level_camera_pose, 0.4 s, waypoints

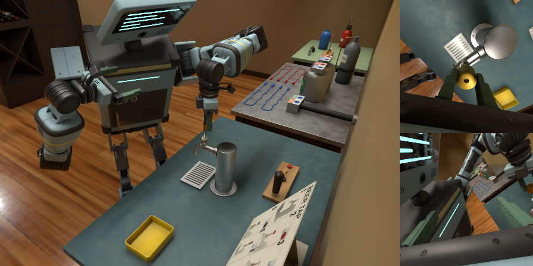R -236 331 825, 61 7 79, 70 40 -59, 110. L 41 508 851, 0 100 0, 14 0 -99, 33. Base. Camera 1533, 1 54 84, 100 -2 0
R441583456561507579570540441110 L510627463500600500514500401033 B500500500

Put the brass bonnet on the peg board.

L534630464500600501475501403020
